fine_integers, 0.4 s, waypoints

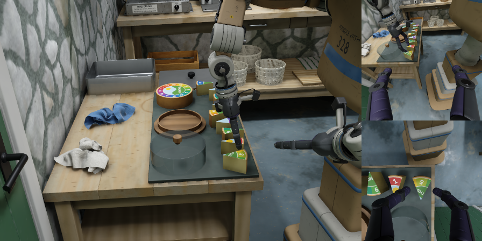R 366 -108 116, -21 5 -98, 23 97 0, 48, tips 0 -33 146, 0 32 146. L 290 159 248, -7 -86 -51, -99 11 -4, 126, tips 0 75 146, 0 -74 147. Base. Camera 701 813 707, -16 -87 -47, -98 20 -4
36627,-10765,11620,-3412,-29081,-342,4776,0,-3261,14574,0,3175,14619,29010,15930,24765,14827,-16884,8840,12610,0,7458,14600,0,-7409,14653,0,0,0

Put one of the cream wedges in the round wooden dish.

36711,-10732,7286,-3551,-29112,-364,4853,0,-3259,14579,0,3184,14598,28971,15948,24777,14817,-16881,8847,12610,0,7458,14600,0,-7410,14652,6,3,0
